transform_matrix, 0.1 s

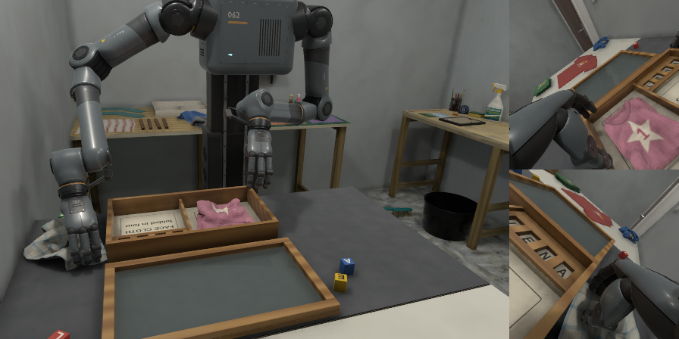R 417 -491 17, 3 3 -100, 99 14 3, 36, tips 17 20 124, 26 73 125, 6 73 125, -15 73 121. L 339 -68 139, -1 -11 -99, -99 13 0, 76, tips 17 0 124, 28 -93 125, 6 -93 124, -17 -93 121. Base. Camera 1278 -391 541, -88 31 -36, 32 95 4
right matrix: -0.146 0.989 0.029 0.417 0.989 0.145 0.033 -0.491 0.028 0.033 -0.999 0.017; gripper: 0.036; thumb: 0.017 0.020 0.124; index: 0.026 0.073 0.125; middle: 0.006 0.073 0.125; ring: -0.015 0.073 0.121
left matrix: -0.130 -0.991 -0.013 0.339 -0.985 0.130 -0.113 -0.068 0.114 -0.002 -0.993 0.139; gripper: 0.076; thumb: 0.017 0.000 0.124; index: 0.028 -0.093 0.125; middle: 0.006 -0.093 0.124; ring: -0.017 -0.093 0.121
base: 0.000 0.000 0.000

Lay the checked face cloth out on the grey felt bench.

right matrix: -0.146 0.989 0.029 0.417 0.989 0.145 0.035 -0.492 0.030 0.034 -0.999 0.013; thumb: 0.017 0.021 0.124; index: 0.026 0.073 0.126; ring: -0.015 0.074 0.121
left matrix: -0.130 -0.991 -0.014 0.340 -0.985 0.130 -0.112 -0.069 0.113 -0.001 -0.994 0.139; index: 0.027 -0.092 0.125
base: 0.000 0.000 0.001
